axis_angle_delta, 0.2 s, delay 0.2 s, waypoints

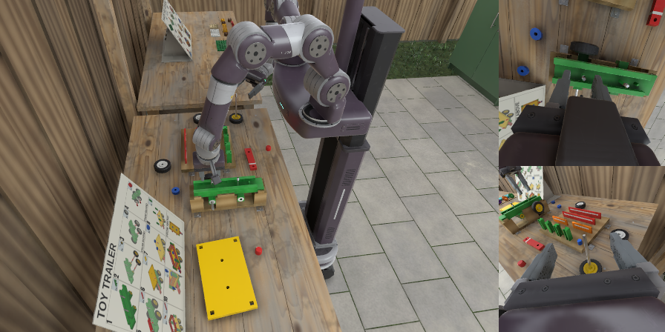R 232 -329 911, 74 61 -29, 64 -77 1, 94. L 412 200 910, 0 -29 -96, -100 0 0, 40. Base. Camera 416 982 1693, -13 -71 -69, -99 15 3

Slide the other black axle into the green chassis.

right position: -3.1 -3.1 -4.7; rotation: 0.17 -0.49 -0.86 13.4
left position: -0.1 0.0 0.1; rotation: -0.67 -0.70 0.23 0.2
base: 0.0 0.0 0.0
